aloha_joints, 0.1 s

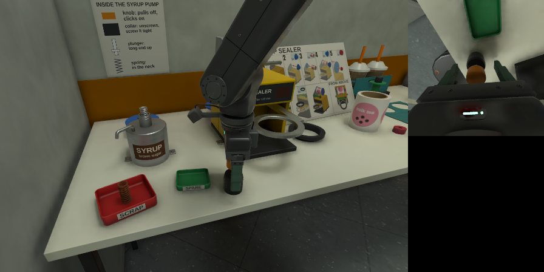R joints -7 49 98 0 33 -29, 512 -6 50, 0 0 -100, 60 -80 0, 84. Torso joints 486. Camera 306 355 372, 55 -68 -48, -78 -62 -2
[-0.131, 0.861, 1.710, -0.001, 0.572, -0.512, 0.77, 0.486]

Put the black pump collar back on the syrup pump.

[-0.132, 0.905, 1.710, -0.001, 0.525, -0.511, 0.77, 0.486]
